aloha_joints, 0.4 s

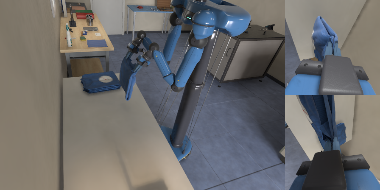R joints 3 -1 141 10 -109 -101, 456 -203 372, 50 13 -85, 83 19 52, 8. L joints -44 2 136 -22 -111 134, 408 6 372, 53 -3 -84, 82 23 51, 8. Torso joints 845. Base. Camera 608 1215 1061, -18 -78 -60, -98 15 10
[-0.769, 0.043, 2.374, -0.388, -1.943, 2.338, 0.08, 0.059, -0.018, 2.456, 0.173, -1.910, -1.759, 0.09, 0.845, 0.000, 0.000, 0.000]

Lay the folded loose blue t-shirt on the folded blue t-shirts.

[-0.770, 0.040, 2.378, -0.388, -1.943, 2.340, 0.05, 0.057, -0.020, 2.459, 0.170, -1.910, -1.761, 0.05, 0.845, 0.028, -0.114, 0.017]
